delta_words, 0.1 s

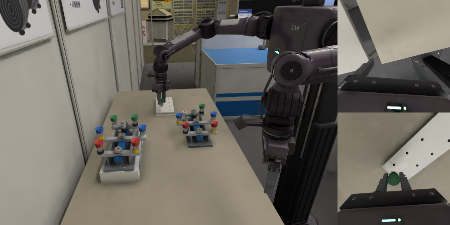R -52 529 1243, -1 100 0, 58 0 82, 32. L 256 419 483, 0 100 0, 30 0 95, 110. Base. Camera 609, -1 44 90, 100 2 0

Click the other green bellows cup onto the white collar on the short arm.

R right 32 up 27 near 30 tipaway 0 close 30 L right 1 tipaway 0
